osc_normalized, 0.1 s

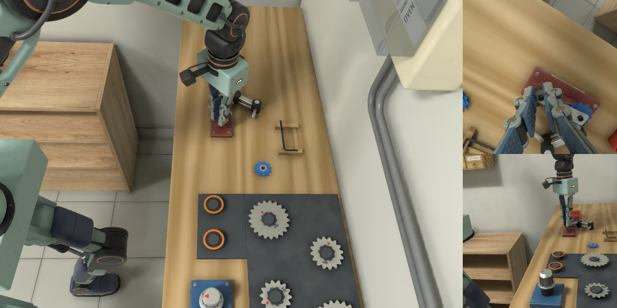R 463 305 68, 0 0 -100, -71 70 0, 13. Base. Camera 440 -264 769, 6 55 -84, 100 -2 6

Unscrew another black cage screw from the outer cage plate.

[-0.007, 0.004, 0.000, 0.001, 0.005, -0.065, 1.00, 0.000, 0.000, 0.000]
